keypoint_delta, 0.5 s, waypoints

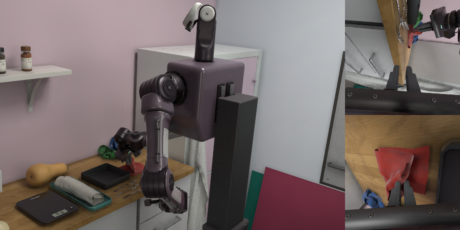R -178 777 1796, 11 85 52, -59 48 -65, 6. L -9 795 1542, -25 21 94, -5 -98 20, 14. Base. Camera 1708, 2 27 96, 100 -6 0

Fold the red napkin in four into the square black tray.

R489518487504496504510494511 L500500500 B500500500
